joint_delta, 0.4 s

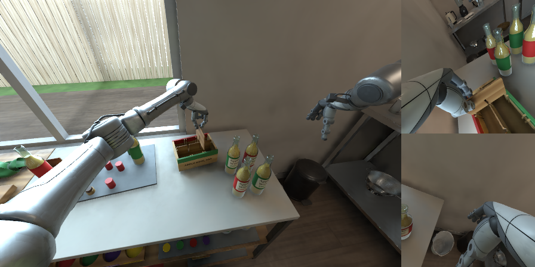R joints 45 86 -30 101 -108 73 -140, 606 -434 1132, 0 1 -100, 98 -20 -1, 104, tips 9 -10 133, 25 112 135, 7 113 135, -11 113 131. L joints 72 21 -49 57 81 -72 -29, 779 17 992, -6 9 -99, -32 94 10, 0, tips 17 -42 134, 25 -57 134, 7 -57 133, -11 -44 72. Torso joints 780. Base. Camera 142 -2 1488, 76 1 -65, 1 -100 0

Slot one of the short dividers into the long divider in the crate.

Rt500500500i500500500r500500500 L491490497484495512487500t505476490i497512494m499510494r500500500 B500500500
